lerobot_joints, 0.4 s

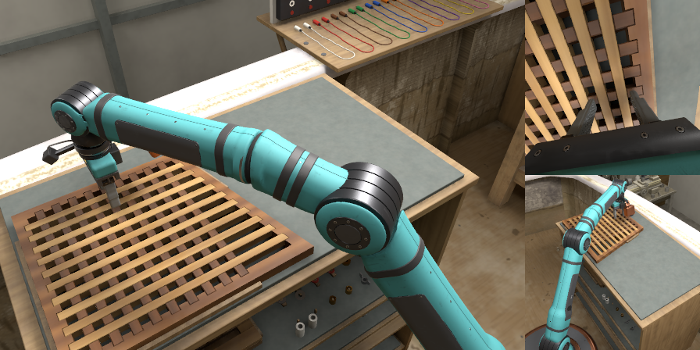R joints -47 32 58 0 90 122, 683 660 56, 0 0 -100, 97 25 0, 60. Camera -143 564 788, 70 -22 -67, -32 -95 -2
{"j1.pos": -46.7, "j2.pos": 32.1, "j3.pos": 57.8, "j4.pos": -0.1, "j5.pos": 89.8, "j6.pos": 122.4, "grip.pos": 55}

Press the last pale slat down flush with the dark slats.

{"j1.pos": -46.7, "j2.pos": 33.8, "j3.pos": 46.8, "j4.pos": -0.1, "j5.pos": 99.1, "j6.pos": 122.3, "grip.pos": 55}
